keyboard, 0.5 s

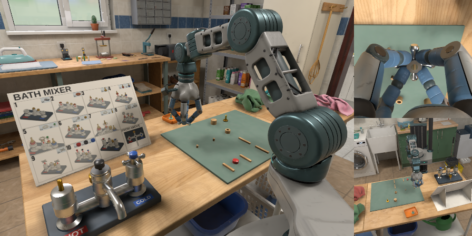R 36 361 786, 0 100 1, 14 -1 99, 19, tips 0 -16 155, 19 0 154, 0 22 155, -20 0 154. Base. Camera 478, 1 41 91, 100 -2 0

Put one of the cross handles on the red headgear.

> a77 r47 s109 x15
